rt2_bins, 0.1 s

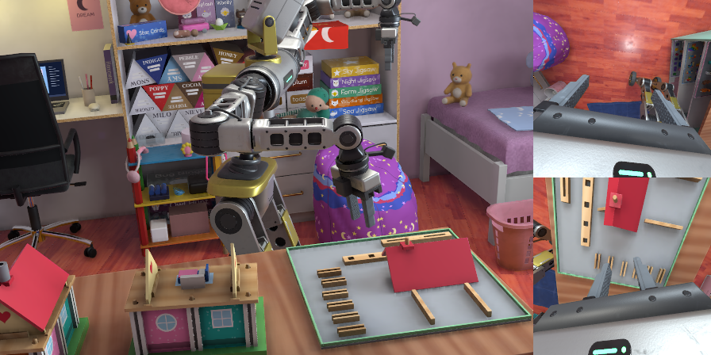R 370 -462 993, 13 13 -98, 72 -70 0, 40. L 363 420 1151, 0 0 -100, 0 -100 0, 110. Base. Camera 518 -1765 1608, -25 90 -36, 97 24 -6

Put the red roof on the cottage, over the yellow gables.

0 140 139 124 130 126 114 162 128 128 128 128 128 128 0 128 128 128
